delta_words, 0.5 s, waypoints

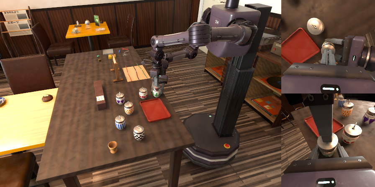R 82 685 1020, -26 59 -77, -95 -1 32, 53. L 80 624 1020, -1 100 0, 41 0 91, 3. Camera 1502, -2 57 82, 100 4 0

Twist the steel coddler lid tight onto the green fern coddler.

R down 1 tipaway 0 close 10 L right 1 down 16 cw 10 close 3
